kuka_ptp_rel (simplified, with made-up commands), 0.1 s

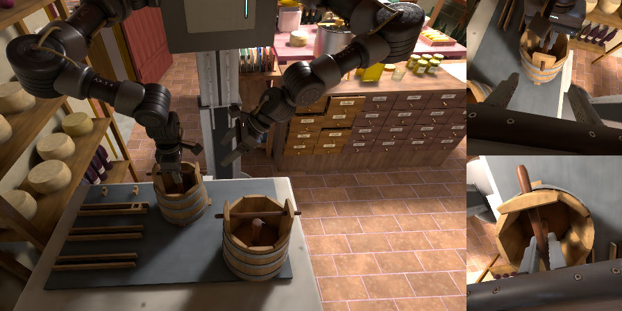R joints 79 28 -112 110 -66 -18 -94, 421 -191 163, 0 3 -100, 99 -12 0, 14. L joints 83 20 -111 106 -28 -1 -108, 435 -39 264, -8 -67 -74, -99 12 0, 80. Torso joints 937. Base. Camera 973 -92 774, -71 10 -70, 16 99 -1

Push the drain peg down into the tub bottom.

R: PTP_REL {A1 -0.22, A2 -0.01, A3 -0.06, A4 -0.20, A5 0.17, A6 -0.14, A7 -0.21}
R: GRIP(14.1)
